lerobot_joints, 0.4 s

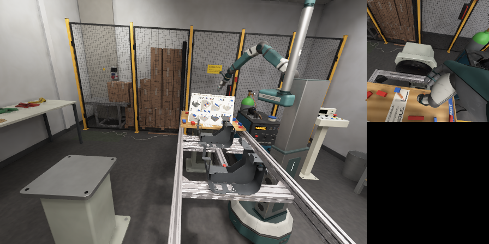R joints -12 45 85 22 63, 709 176 303, 3 55 -83, 74 -57 -36, 36, tips 15 21 124, 21 73 125, 4 73 125. Torso joints 937. Base. Camera -772 1163 517, 87 -35 -34, -35 -93 5
{"j1.pos": -12.0, "j2.pos": 45.0, "j3.pos": 84.9, "j4.pos": 21.7, "j5.pos": 63.2, "grip.pos": 38, "thumb_x.pos": 15.3, "thumb_y.pos": 21.3, "thumb_z.pos": 124.1, "index_x.pos": 21.3, "index_y.pos": 72.7, "index_z.pos": 125.4, "middle_x.pos": 4.3, "middle_y.pos": 72.6, "middle_z.pos": 125.3, "t1.pos": 936.8, "forward.pos": 0.0, "left.pos": 0.0, "turn_left.pos": 0.0}

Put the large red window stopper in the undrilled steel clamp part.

{"j1.pos": -12.0, "j2.pos": 55.6, "j3.pos": 83.9, "j4.pos": 12.1, "j5.pos": 63.2, "grip.pos": 39, "thumb_x.pos": 15.4, "thumb_y.pos": 20.4, "thumb_z.pos": 124.1, "index_x.pos": 21.2, "index_y.pos": 73.3, "index_z.pos": 125.3, "middle_x.pos": 4.3, "middle_y.pos": 73.3, "middle_z.pos": 125.3, "t1.pos": 936.7, "forward.pos": 0.0, "left.pos": 0.0, "turn_left.pos": 0.0}
